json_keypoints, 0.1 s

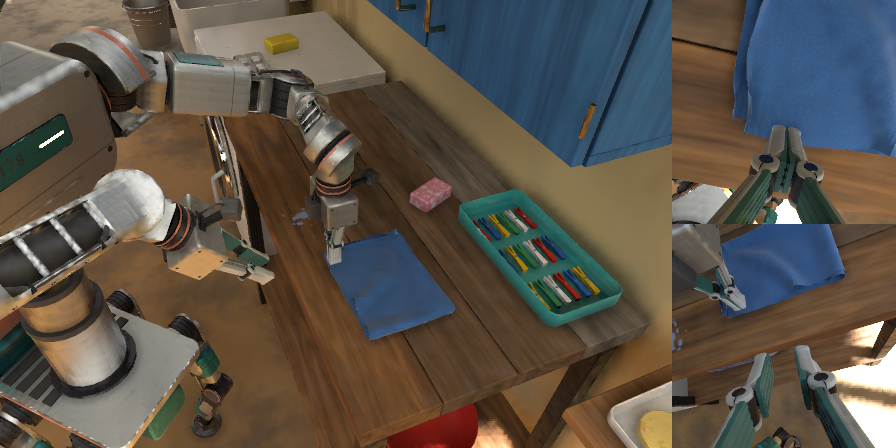R 499 80 172, 34 51 -79, 67 -72 -18, 22. L 550 267 42, 0 1 -100, 71 -70 0, 0. Camera 841 -386 792, -30 67 -68, 92 40 0
{"right": {"points": [458.8, 19.2, 267.2, 484.9, 95.6, 175.9, 513.1, 65.4, 168.4]}, "left": {"points": [549.5, 266.2, 162.2, 556.8, 260.1, 42.2, 542.6, 274.1, 42.3]}}

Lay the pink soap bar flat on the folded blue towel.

{"right": {"points": [458.8, 15.4, 268.4, 484.8, 91.1, 176.6, 513.0, 60.8, 169.2]}, "left": {"points": [541.7, 272.7, 148.2, 548.7, 266.1, 28.2, 534.4, 280.2, 28.3]}}
